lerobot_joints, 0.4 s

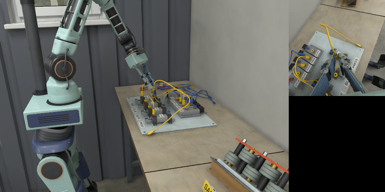R joints -20 21 21 122 -56 53 132, 445 136 1055, 38 -41 -83, -77 -64 -4, 13. Torso joints 440. Base. Camera 152 -1129 1454, 19 92 -33, 98 -21 -3
{"j1.pos": -20.3, "j2.pos": 21.1, "j3.pos": 21.4, "j4.pos": 121.9, "j5.pos": -56.0, "j6.pos": 52.8, "j7.pos": 132.0, "grip.pos": 10, "t1.pos": 439.8, "forward.pos": 0.0, "left.pos": 0.0, "turn_left.pos": 0.0}

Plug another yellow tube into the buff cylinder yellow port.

{"j1.pos": -40.4, "j2.pos": 40.4, "j3.pos": 16.8, "j4.pos": 122.0, "j5.pos": -75.6, "j6.pos": 65.4, "j7.pos": 164.0, "grip.pos": 0, "t1.pos": 439.3, "forward.pos": 0.0, "left.pos": 0.0, "turn_left.pos": 0.0}
